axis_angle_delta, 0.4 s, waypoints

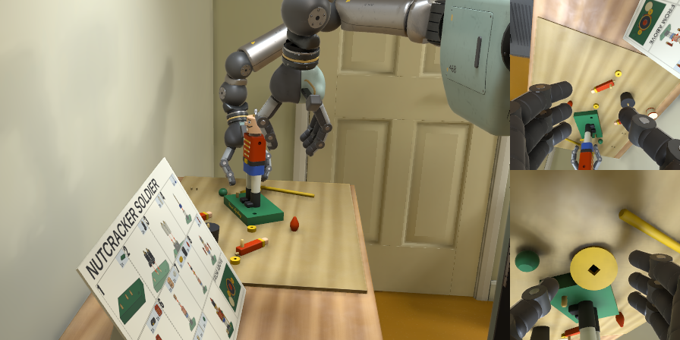R 552 -318 59, -16 43 -89, -98 -17 9, 69, tips 0 -45 145, 23 41 147, 0 41 147, -23 40 146. L 516 179 302, 3 -24 -97, 100 9 1, 45, tips 0 33 145, 23 -30 146, 0 -30 146, -23 -30 146. Base. Camera 668 1179 590, -8 -94 -32, -100 8 2

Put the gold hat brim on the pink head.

right position: -0.4 1.1 -2.3; rotation: 0.60 -0.05 -0.80 1.0; gripper: 6.0; thumb: 0.0 0.5 0.0; index: 0.0 -0.3 0.0; middle: 0.0 -0.2 0.0; ring: 0.0 -0.2 0.0
left position: 0.0 0.0 0.0; rotation: 0.21 0.51 0.83 0.1; gripper: 4.5; thumb: 0.0 -0.1 0.0; index: 0.0 0.0 0.0; middle: 0.0 0.0 0.0; ring: 0.0 0.0 0.0
base: 0.0 0.0 0.0
